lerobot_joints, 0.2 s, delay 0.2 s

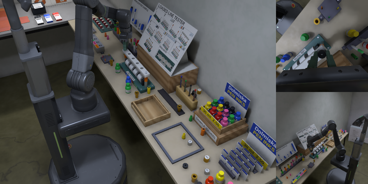R joints -41 28 91 0 62 -101, 440 245 149, 0 -1 -100, 61 79 -1, 24. Torso joints 404. Base. Camera -170 -1174 1088, 33 68 -65, 89 -45 -1
{"j1.pos": -41.2, "j2.pos": 27.6, "j3.pos": 91.0, "j4.pos": -0.2, "j5.pos": 61.6, "j6.pos": -100.8, "grip.pos": 22, "t1.pos": 404.2, "forward.pos": 0.0, "left.pos": 0.0, "turn_left.pos": 0.0}

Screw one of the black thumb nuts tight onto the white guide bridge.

{"j1.pos": -41.0, "j2.pos": 27.7, "j3.pos": 90.8, "j4.pos": 0.1, "j5.pos": 61.8, "j6.pos": -50.0, "grip.pos": 17, "t1.pos": 404.3, "forward.pos": 0.0, "left.pos": 0.1, "turn_left.pos": 0.0}
